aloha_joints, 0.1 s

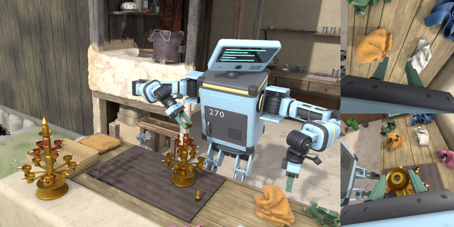R joints 103 58 -76 126 117 -59 147, 371 -103 354, -7 72 -69, 100 9 0, 54. L joints 115 75 -100 105 91 -87 -52, 435 437 237, -1 0 -100, 99 14 -1, 43. Torso joints 468. Base. Camera 1558 531 900, -80 -50 -34, -54 84 5
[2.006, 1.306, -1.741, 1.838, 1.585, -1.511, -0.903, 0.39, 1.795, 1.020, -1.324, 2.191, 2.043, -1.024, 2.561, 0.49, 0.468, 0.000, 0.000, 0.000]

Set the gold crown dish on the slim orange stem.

[2.006, 1.306, -1.741, 1.838, 1.585, -1.511, -0.903, 0.39, 1.788, 1.026, -1.324, 2.195, 2.042, -1.013, 2.564, 0.40, 0.468, 0.000, 0.000, 0.000]
